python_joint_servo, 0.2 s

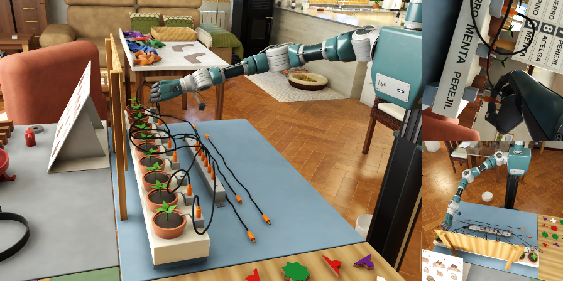R joints 57 56 -68 51 27 -1 -19, 741 -548 933, 64 -65 -41, 74 67 8, 0, tips 17 35 106, 20 56 108, 7 45 63, -10 44 56, -22 42 51. Torso joints 716. Base. Camera 998 841 1414, -32 -85 -42, -94 33 5
arm.servo_j([1.002, 0.975, -1.193, 0.891, 0.476, -0.009, -0.323])
arm.gripper.move(0.000)
arm.move_thumb(0.017, 0.035, 0.106)
arm.move_index(0.020, 0.056, 0.108)
arm.move_middle(0.007, 0.045, 0.063)
arm.move_ring(-0.010, 0.044, 0.056)
arm.move_little(-0.022, 0.042, 0.051)
torso.move(0.716)
base.move(0.000, 0.000, 0.000)

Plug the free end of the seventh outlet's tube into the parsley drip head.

arm.servo_j([0.959, 0.961, -1.119, 0.889, 0.451, -0.019, -0.348])
arm.move_thumb(0.019, 0.045, 0.102)
arm.move_index(0.021, 0.047, 0.103)
arm.move_middle(0.007, 0.046, 0.062)
arm.move_ring(-0.011, 0.043, 0.055)
arm.move_little(-0.021, 0.042, 0.051)
